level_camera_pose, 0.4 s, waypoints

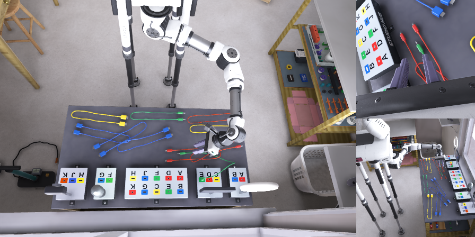R 201 1103 316, -63 77 -8, 21 28 94, 29. Base. Camera 1980, 9 92 39, 99 -10 0
R550776329437577492521528594029 B500500500

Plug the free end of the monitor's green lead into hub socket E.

R549787331418556490490503599029
